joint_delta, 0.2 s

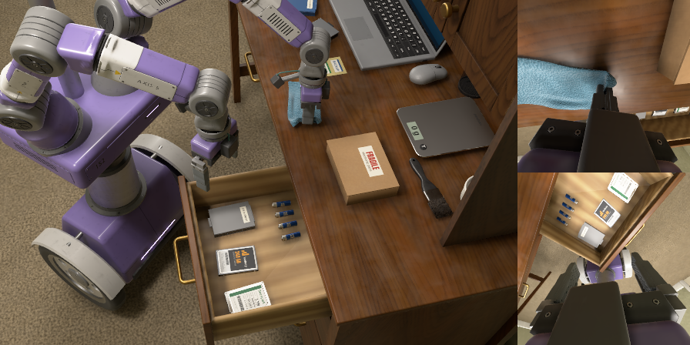R joints -25 33 -8 86 -16 68 25, 487 -70 323, 0 0 -100, 0 -100 0, 94. L joints -11 45 -36 86 15 49 6, 524 274 176, 4 -9 -99, 50 -86 10, 3. Torso joints 90. Camera 948 -633 1300, -31 50 -81, 84 54 0

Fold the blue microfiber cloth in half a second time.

L611431583541577483373498
